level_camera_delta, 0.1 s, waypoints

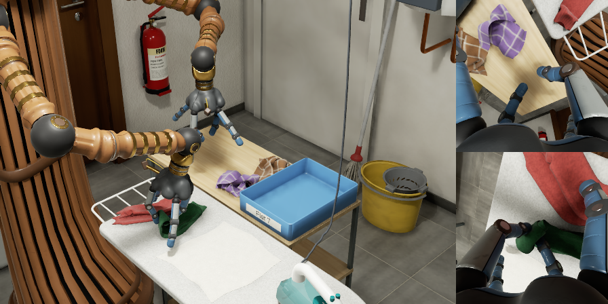R -230 1194 1581, -33 94 -8, 89 33 30, 6, tips 0 -14 178, 116 0 177, 0 12 176, -116 0 177. L -97 1086 1923, 0 100 0, -63 0 -78, 34, tips 0 27 179, 146 0 157, 0 -27 179, -146 0 158. Base. Camera 2124, -1 52 86, 100 2 0

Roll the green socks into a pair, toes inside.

R502504500498499508494t500505498i500500500m500496498r500500500 L500500500501499499501i500500500m500500500r500500500 B500500500
